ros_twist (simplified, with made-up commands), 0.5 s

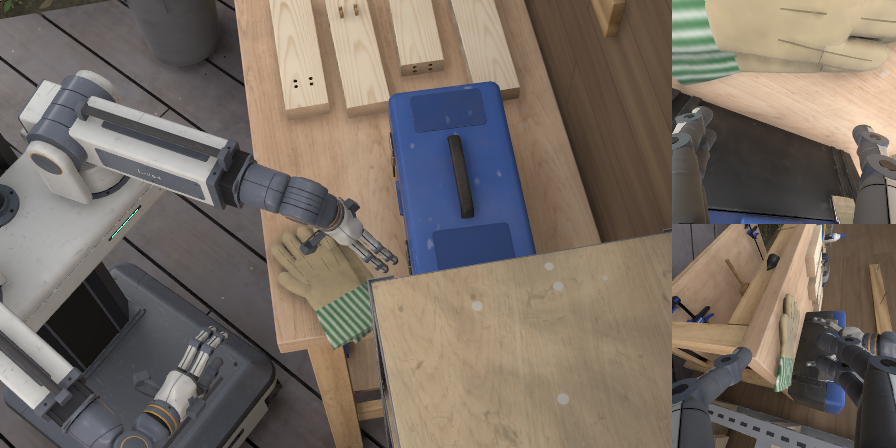R 430 37 967, -15 93 -34, -5 34 94, 60, tips 0 -39 145, 12 38 146, -12 38 146. L 502 367 954, 14 39 -91, -94 35 1, 126, tips 0 75 145, 12 -74 147, -12 -74 147. Camera 1050 -245 2496, -34 34 -88, 80 59 -8

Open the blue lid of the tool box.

right_twist: {linear: {x: 0.000, y: 0.000, z: 0.000}, angular: {x: 0.00, y: 0.00, z: 0.00}}
right_gripper: {position: 0.060}
right_thumb: {thumb_x: 0.000, thumb_y: 0.000, thumb_z: 0.000}
right_index: {index_x: 0.000, index_y: 0.000, index_z: 0.000}
right_middle: {middle_x: 0.000, middle_y: 0.000, middle_z: 0.000}
left_twist: {linear: {x: -0.008, y: 0.040, z: -0.097}, angular: {x: 0.01, y: 0.00, z: 0.00}}
left_gripper: {position: 0.126}
left_thumb: {thumb_x: 0.000, thumb_y: 0.000, thumb_z: 0.000}
left_index: {index_x: 0.000, index_y: 0.000, index_z: 0.000}
left_middle: {middle_x: 0.000, middle_y: 0.000, middle_z: 0.000}
